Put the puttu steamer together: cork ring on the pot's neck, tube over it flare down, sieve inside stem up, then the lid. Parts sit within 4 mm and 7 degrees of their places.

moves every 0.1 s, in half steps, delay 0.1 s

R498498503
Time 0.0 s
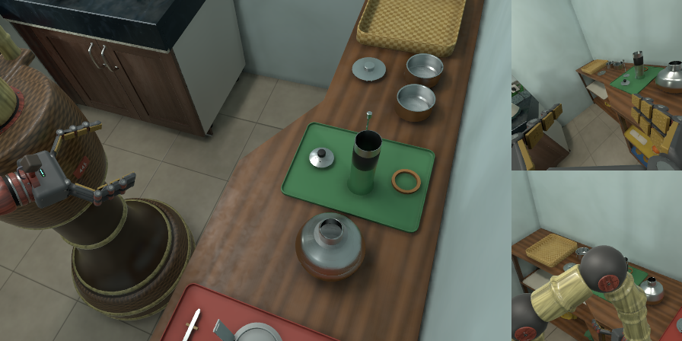C557 R410657369573533560552531420132e346534353

B502501500
B508502500
B516505500
R503498502 B524507500
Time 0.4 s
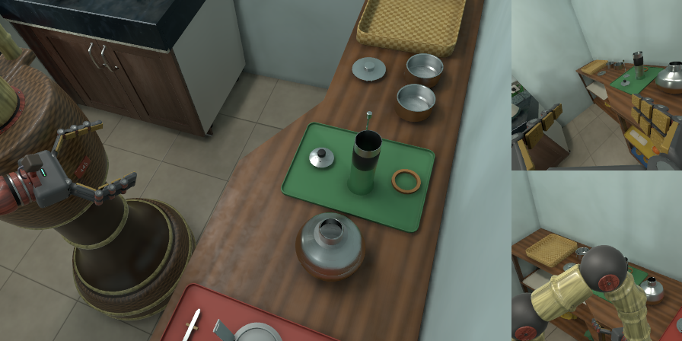C557 R411657369573533560552530420132e348534352

B530509500
B536510500
B539512500
B541512500
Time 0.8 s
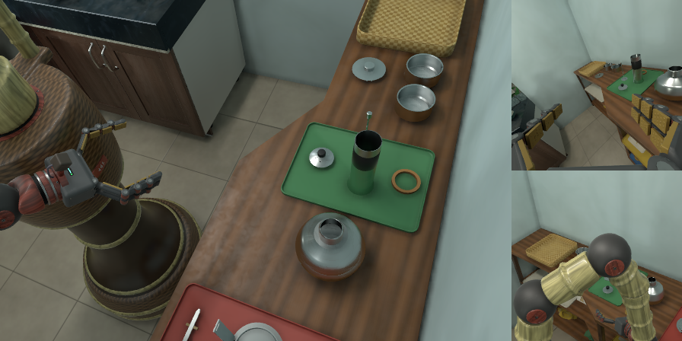C557 R425657369573533560552531420132e360534352

R496496503 B542512500
B541512500
B537511500
B532510500
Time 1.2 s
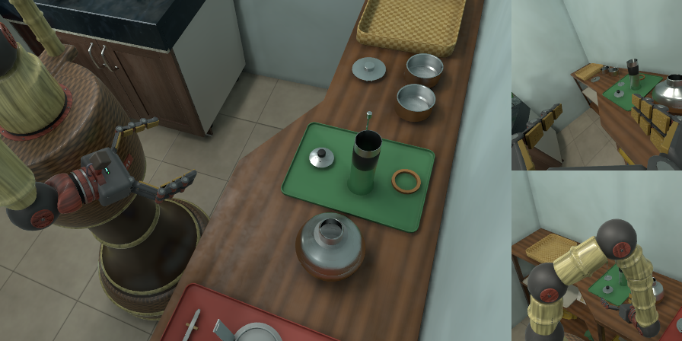C557 R443658368573533560552531420132e377534351

B526508500
B519506500
B511503500
hold
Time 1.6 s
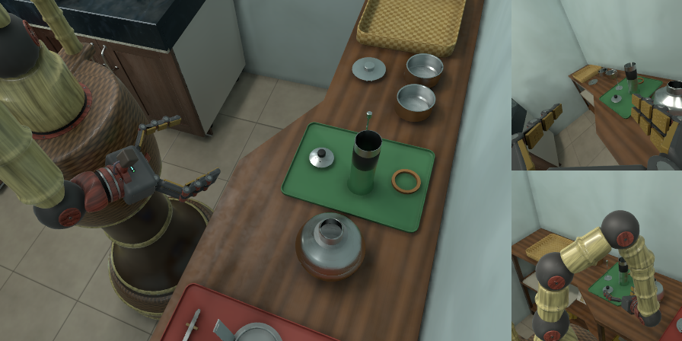C557 R453657368572533560552531420132e389534351

hold
hold
hold
hold
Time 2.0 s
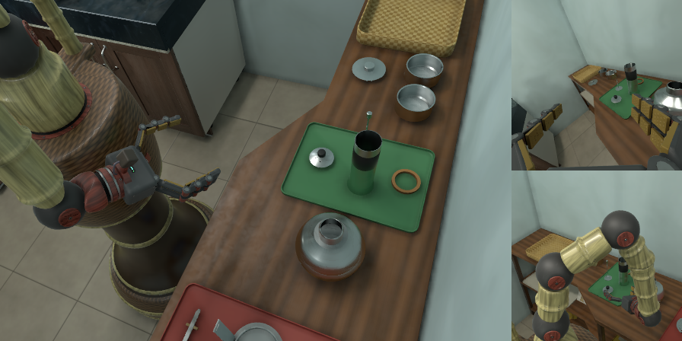C557 R453657368573533560552531420132e390534351

hold
hold
hold
R510490503501506503500
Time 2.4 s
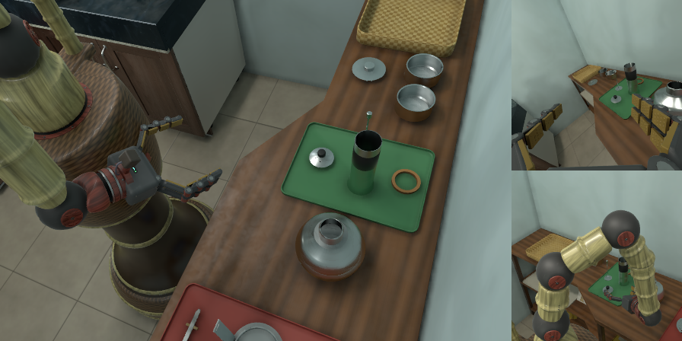C557 R454657368573533560552531420132e390534351

R528486504501512507495
R551488508499520513500
R569494511498526515492
R578498512499532518500
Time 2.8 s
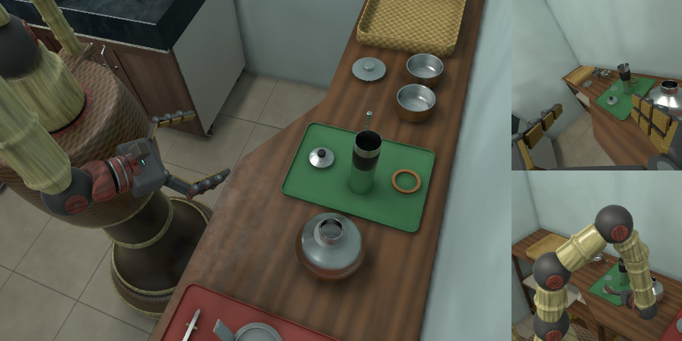C557 R461656368576538553542534416132e392531356

R578498507499534518500
R577498506498534520490
R578498507498534520492
R578498507498534520500
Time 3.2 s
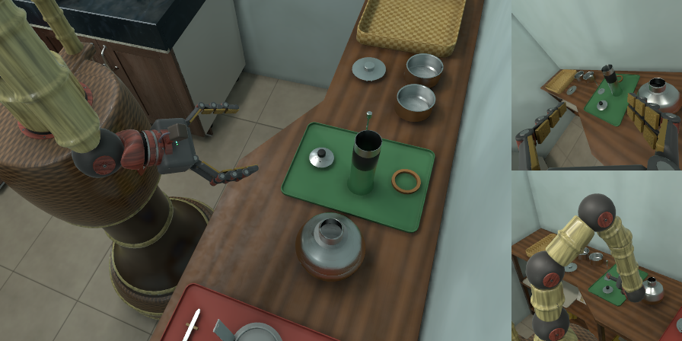C557 R478656370580549535516538409120e397525369

R578498507499534518496
R579498505499534518500
R578498505498534520496
R578496505498534520500
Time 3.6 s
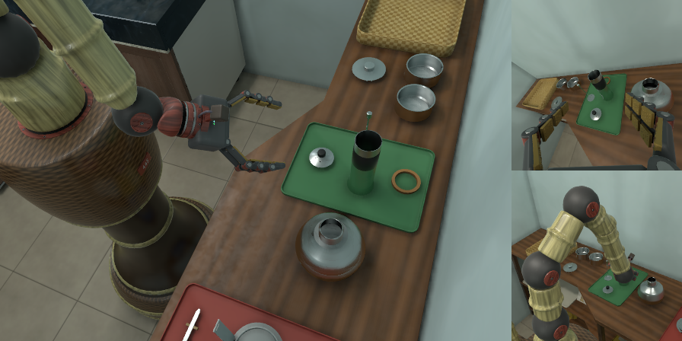C557 R495657371579559516489539409113e401522382

R577496506499534518496
R579498505499534518500
R575498505499532518496
R559496505498524515500
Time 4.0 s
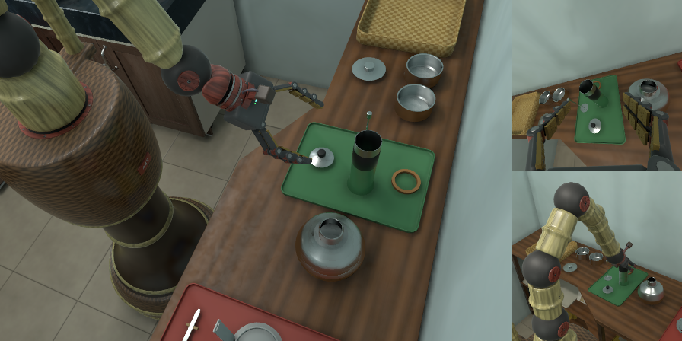C557 R512657372572570498463536414106e407521391

R539496504499516511500
R528496500501514507500
R526494499501514507500
R527496501501512507497
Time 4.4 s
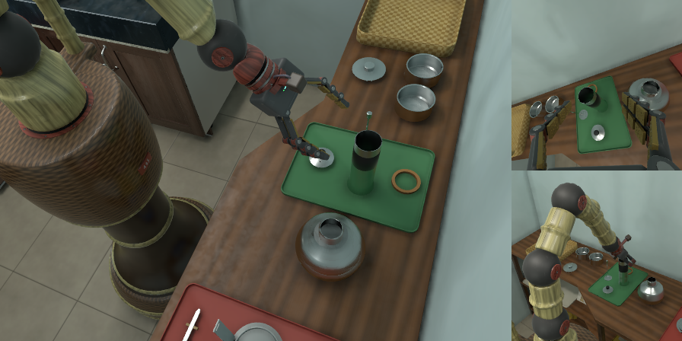C557 R521657373565575489449532420103e411524396

R532496504501512507500
R532498504499514506500
R530496500499516506500
R530496500498516508500
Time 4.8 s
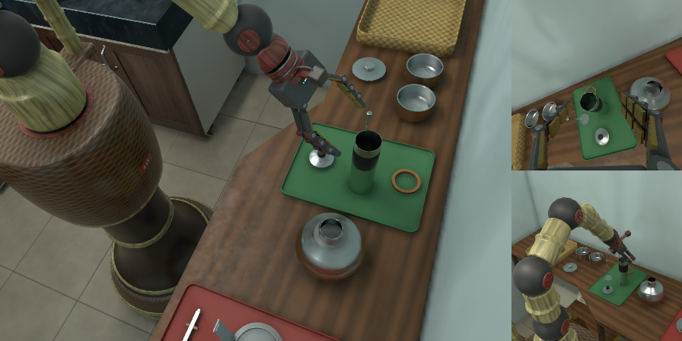C557 R528657374559579484440529425100e407534399

R542496498499518511496
R560500504499524513500
R573498504500530516496
R577498506499532518500
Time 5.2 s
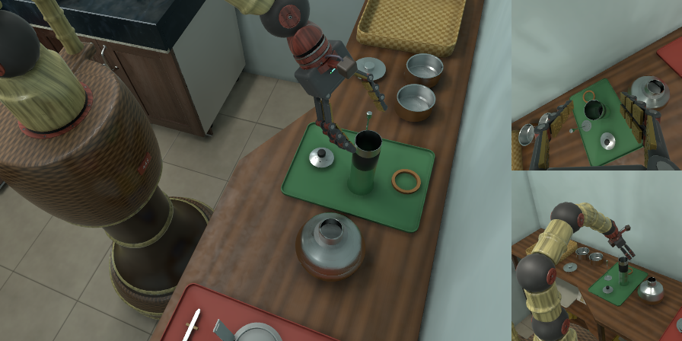C557 R539657374549584475427523436095e415542401

R572498506499532518497
R566504505499532518500
R558508503500532516496
R549514502500530516500
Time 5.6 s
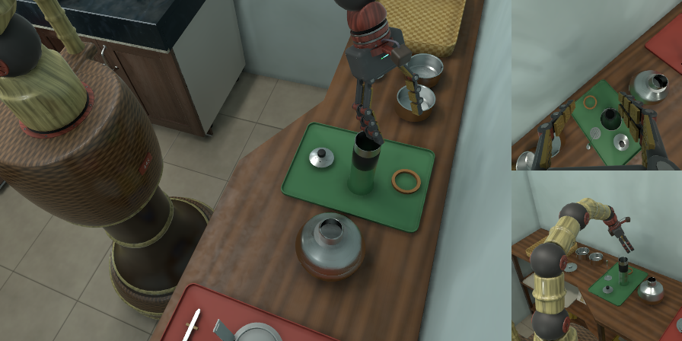C557 R555658375529590466411512455089e435552404

R542520503499528513497
R539526504499524513500
R537534503499520511500
R536552502
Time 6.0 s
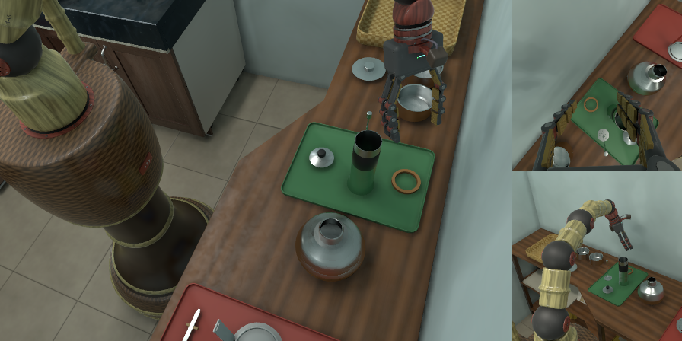C557 R564664376511592463404501473084e452568405

R531570501500504500500
R522580501
R512584500
R503588499
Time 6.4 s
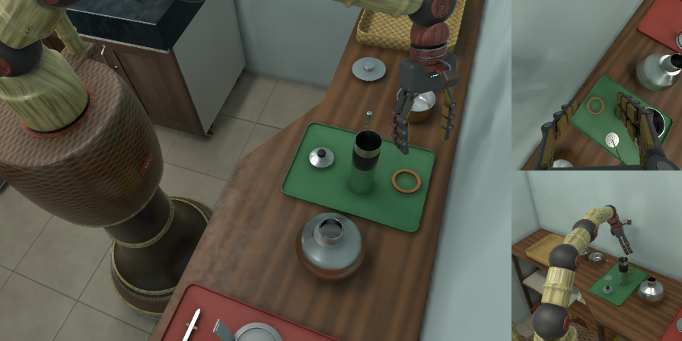C557 R571679377508592462403499477084e462585406

R499586497
R497586498
R497588498
R494586499
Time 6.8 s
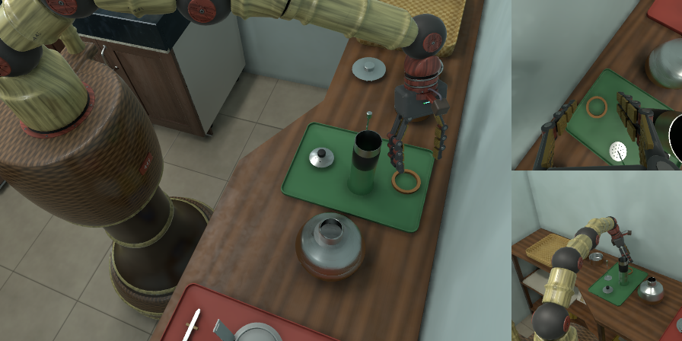C557 R572698377508592462403499477084e465596406

R496578500
R496556500
R497534498
R497512498
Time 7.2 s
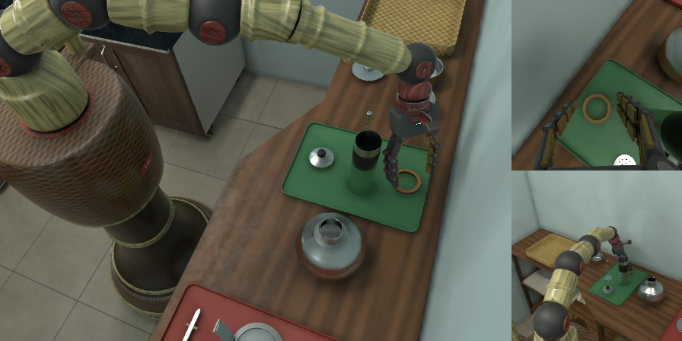C557 R572713377509592462403500477084e467608406

R494502499
hold
hold
hold
hold
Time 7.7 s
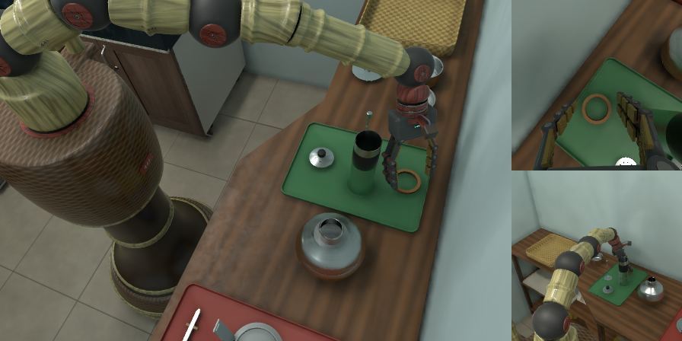C557 R572715377509592462403500477084e467609406

hold
R492492498
Re496528500
hold
Re500534500
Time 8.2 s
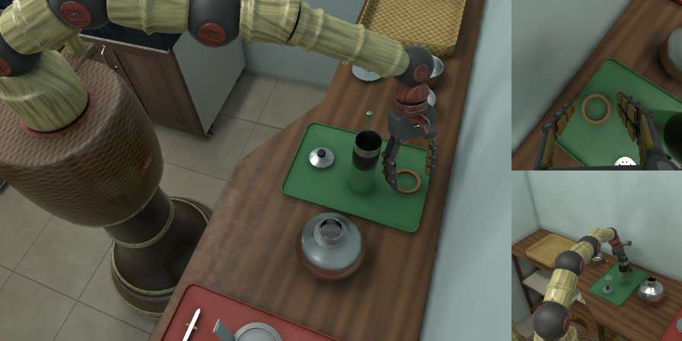C557 R571714377509592462403500477084e467609406

R495496497
hold
R496494500
R495498504
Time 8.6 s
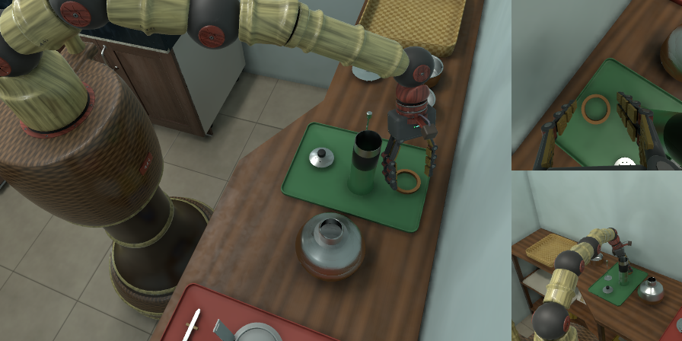C557 R571714377509592462403500477084e467610406

R495502509498498499497
R495504509
R496504507499500497500
R495504504
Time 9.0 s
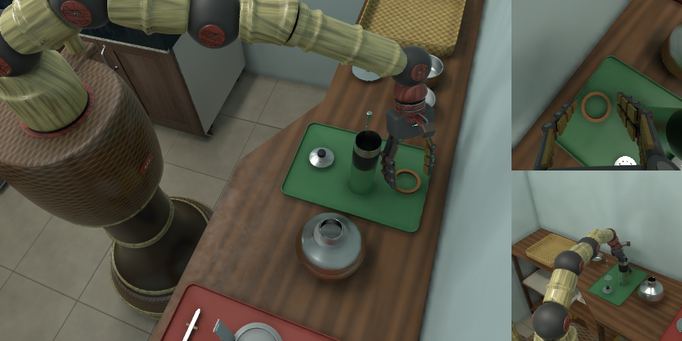C557 R571715378509592461403500476084e466610407

R495506504
R495506502
R495508502
R496506500
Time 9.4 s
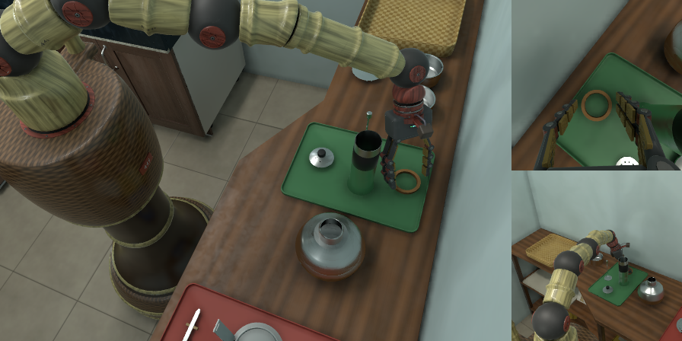C557 R571718379510592461403501476081e466611407

R496506500
R497506498
R497506498
R497504498
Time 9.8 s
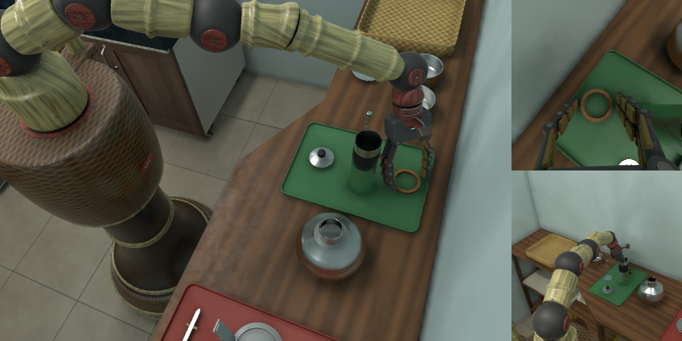C557 R571720379510592461403501476081e467613407

R494502499
R494502499
R496502500
R494496499
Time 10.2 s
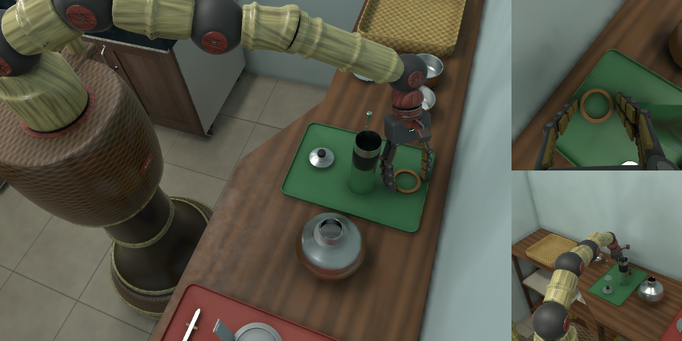C557 R571721379510592461403501476081e467614407

hold
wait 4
R496494500
R496494500500500500481
hold
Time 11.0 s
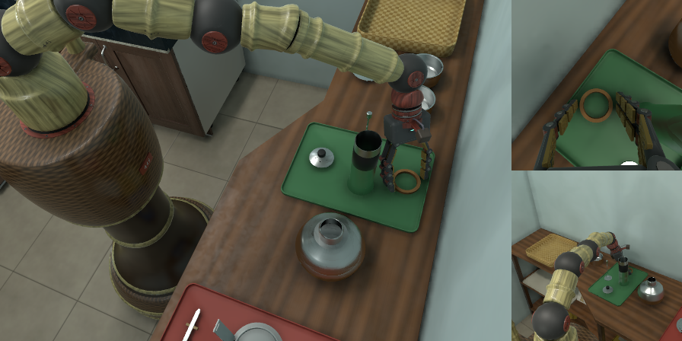C557 R571721379510592461403501476081e467614407

R497494498
hold
hold
hold
hold
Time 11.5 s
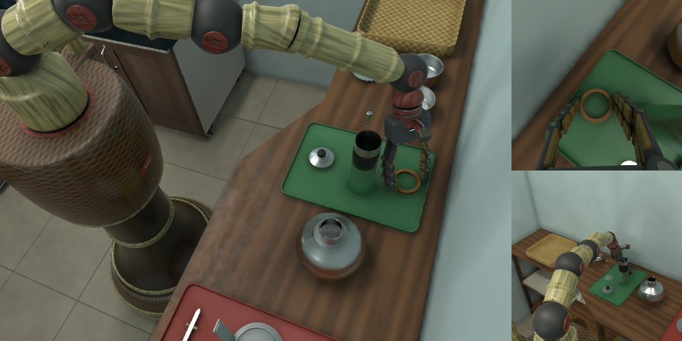C557 R571721379510592461403500476073e467614407

hold
hold
hold
hold
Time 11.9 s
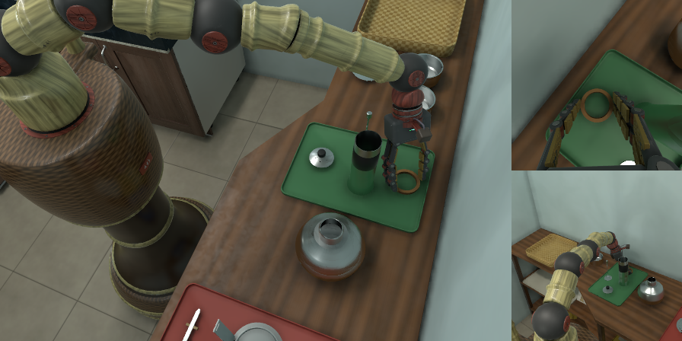C557 R571721379510592461403500476068e467614407

hold
R498480499
R498460499
R499430497
R497412496502500501500
R498394495
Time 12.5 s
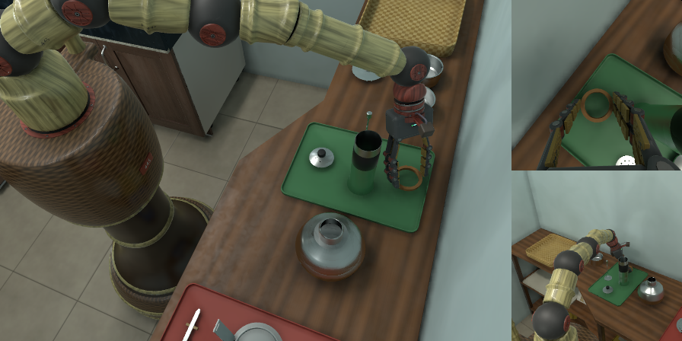C557 R571716379510592461403501476068e466608407

R495390493
R491398491500496500500
R489412487499490502500e486454497
R485424485496478500500e481456494
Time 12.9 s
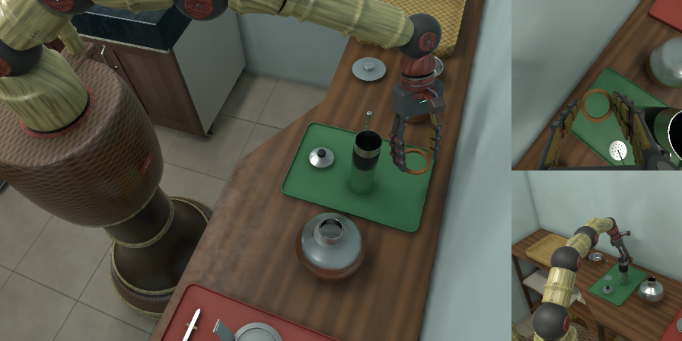C557 R571693378511592462403501475068e464592406

R486432483494470499500
R483438481493466496500
R479442479491464495500
R476448477491464495500
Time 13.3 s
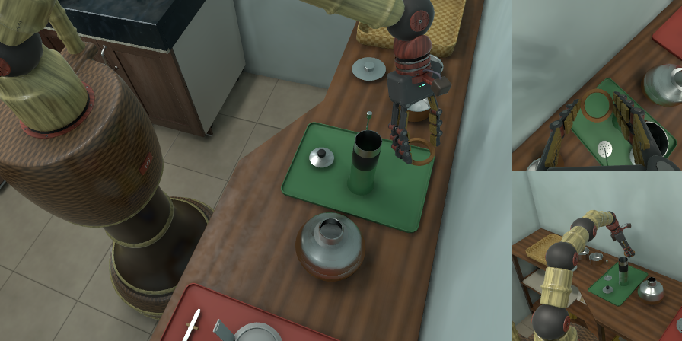C557 R569680375519590461410501457068e456578405

R472454475490464494500
R470458472489466491500
R466462470490466490500
R461466467491466491500
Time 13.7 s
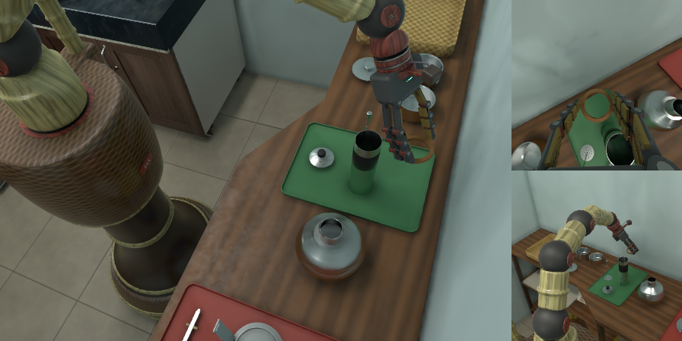C557 R565671371532586461422501437068e445564403

R458472465491466491500
R453476460492466489500
R450482458492466489500
R441488453494466490500
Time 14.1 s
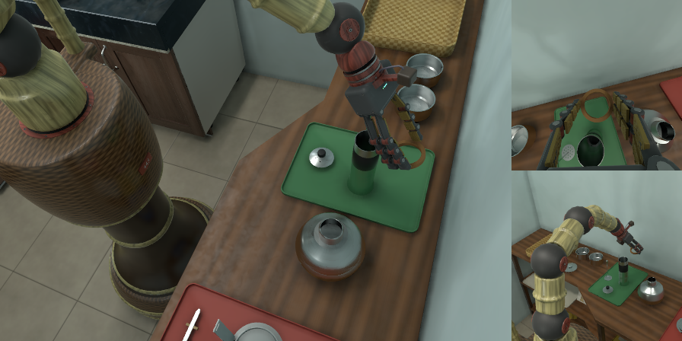C557 R556665363550580466443501418068e432554399

R434496449496466491500
R430502445497468494500
R429508442499470497500
R428518444501474503500
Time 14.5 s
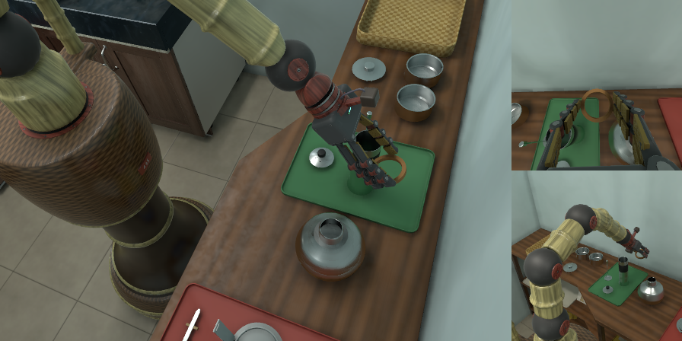C557 R543664353562575477465500406068e421546391

R432528446502476508500
R435532452504480514500
R442530461505484519500e522490448
R450532467504488521500
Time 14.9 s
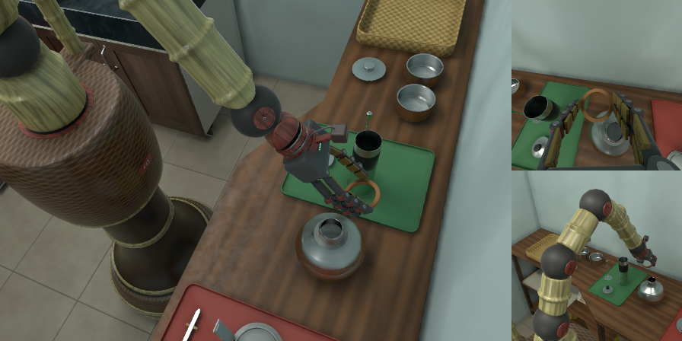C557 R530669342562578489482500402068e426534378

R455530470502490522500
R464532478502494522500
R478528486502496522500
R481526489500498521500
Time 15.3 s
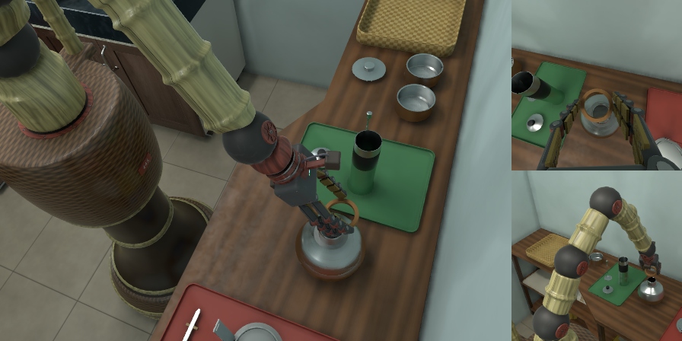C557 R521676336551586496489501401068e429533371

R484524491500498516500
R488520493500500509500
R492514498500500504500
R496506500
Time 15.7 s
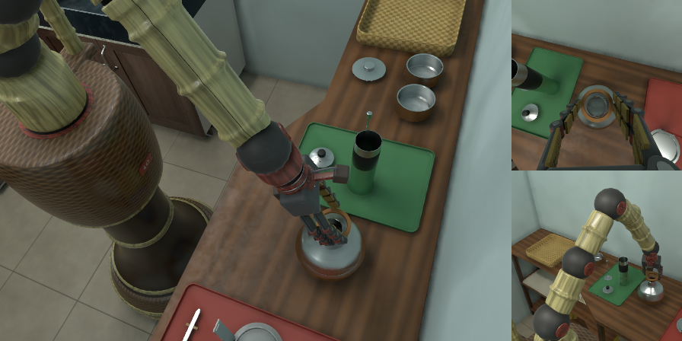C557 R518682334540592497490501401068e432536368

hold
hold
hold
hold
hold
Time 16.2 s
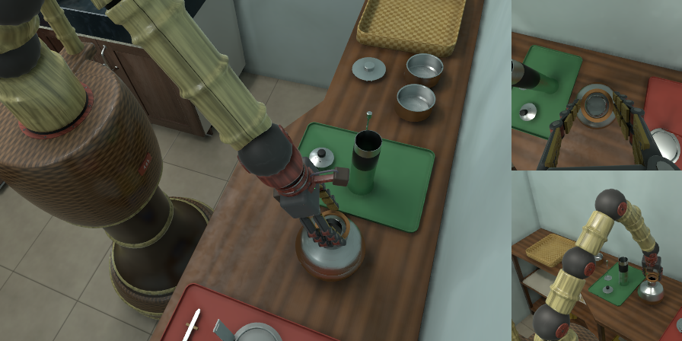C557 R518683334539592497490501401068e433537368

hold
R498498503
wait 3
R496498500
R495502502
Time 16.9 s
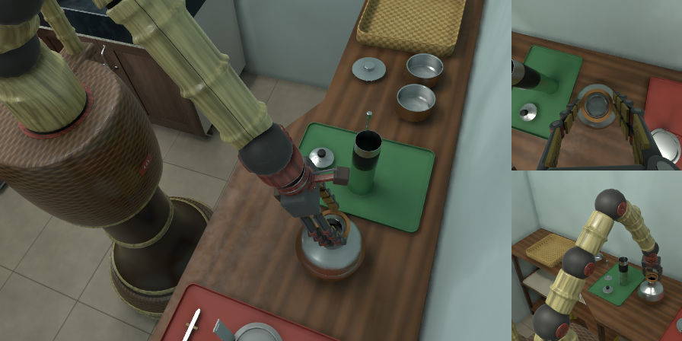C557 R518683334539592497490501401068e433537368

R494506503
R495508504
R496508503
R496508503
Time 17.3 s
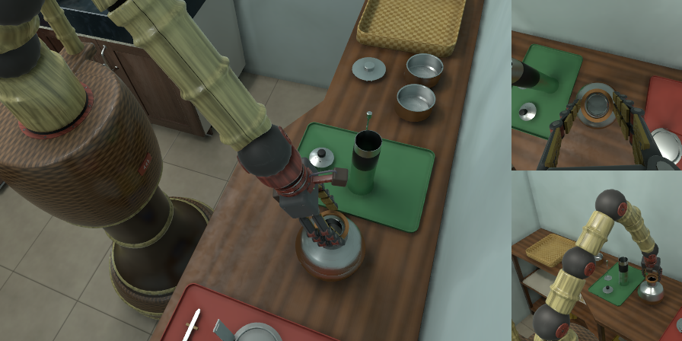C557 R517684334539592497490501401068e433538368

R497508501
R497508501
R497508501
R497508501
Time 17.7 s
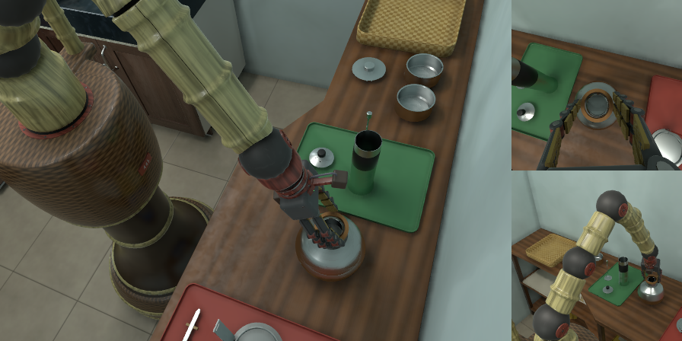C557 R517687335539592497490501401068e435539368

R497508501
R496508500
R496508500
R497508501
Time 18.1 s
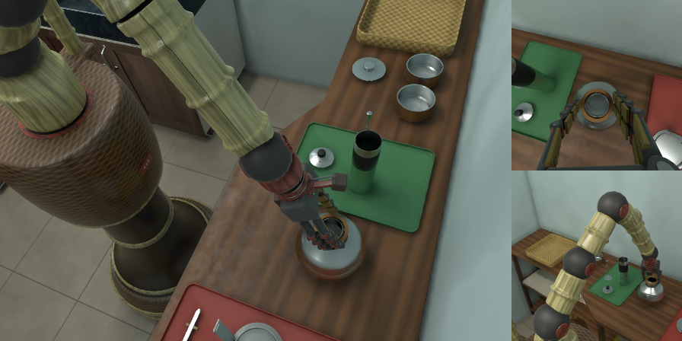C557 R517689334539592497490501401068e436540367

R496508503
R496508503
R496508503
R497508501
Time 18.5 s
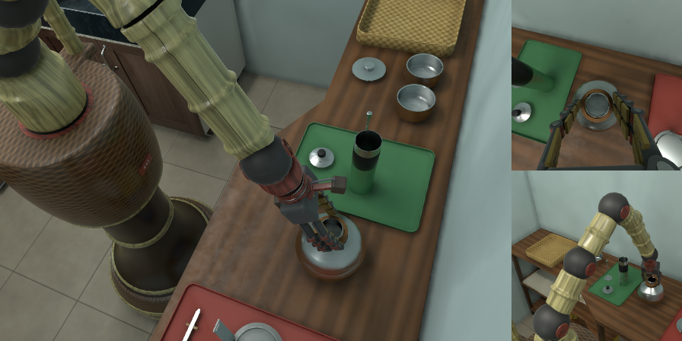C557 R517691335539592497490501401068e436542366

R496508500
R496506500
R496498503
hold
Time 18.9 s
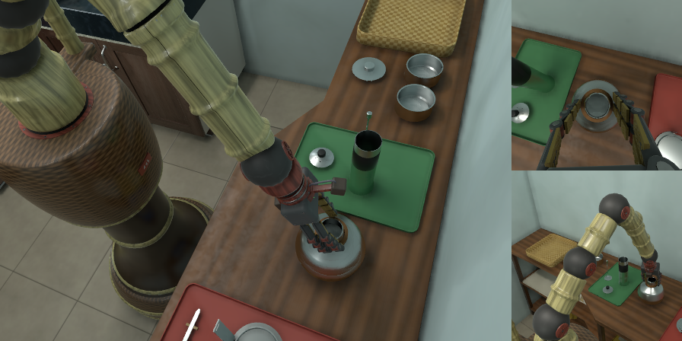C557 R517692334539592496490500400068e437543366

hold
R496498500
hold
hold
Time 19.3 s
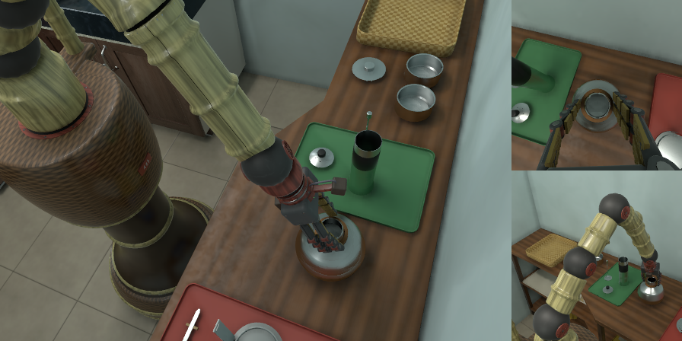C557 R517692335539592497490501401068e437543366

R497498501500500500511
hold
hold
R495498502
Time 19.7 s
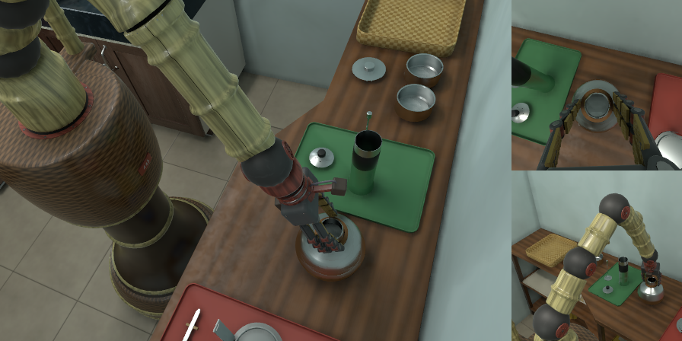C557 R517692334539592497490501401068e437543366

hold
hold
hold
hold
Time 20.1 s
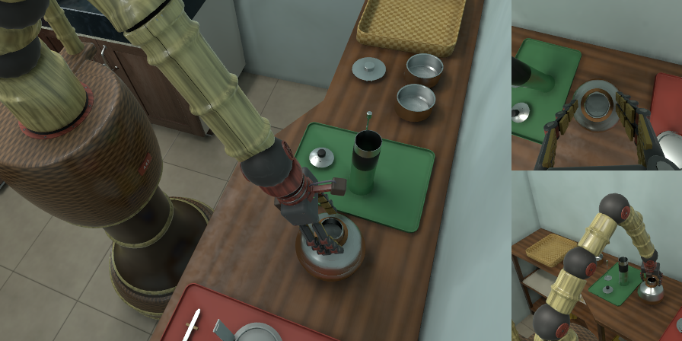C557 R517692334539592497490501401079e437542366

R497482501500498500500
R498464503500496500500
R505438512499494497500
R512426527499490497500
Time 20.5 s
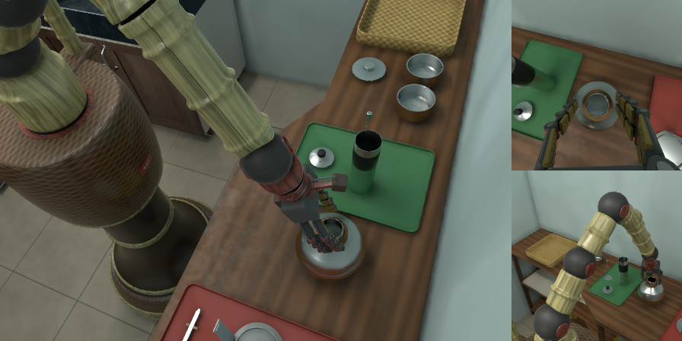C557 R517688335539592497492501400079e436540367

R526426551501488498500
R537442578500488500503
R548452591500488500500
R550456595500488500504
